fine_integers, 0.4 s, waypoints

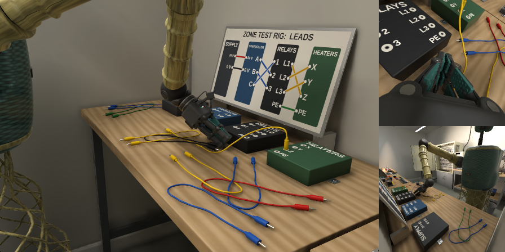R 714 -314 881, 44 -65 -62, -83 -56 -1, 2. Base. Camera 194 -1133 1230, 42 86 -30, 90 -44 0
71388,-31415,88092,22167,-11898,10800,213,0,0,0

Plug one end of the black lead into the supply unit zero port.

71570,-30448,88265,20295,-13933,9880,0,-6,0,0
